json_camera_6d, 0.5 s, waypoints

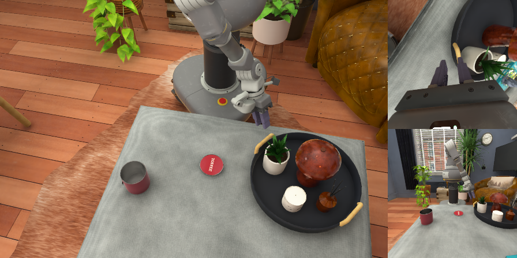R 251 -23 1187, 32 77 55, 57 31 -76, 27. Camera 1087, -5 -57 -82
{"arm": {"position": [0.251, -0.023, 1.187], "rotation": [0.759, -0.556, 0.338, 0.567, 0.311, -0.763], "gripper": 0.027}}

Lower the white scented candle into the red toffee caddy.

{"arm": {"position": [0.263, -0.001, 1.190], "rotation": [0.760, -0.555, 0.339, 0.569, 0.314, -0.760], "gripper": 0.027}}
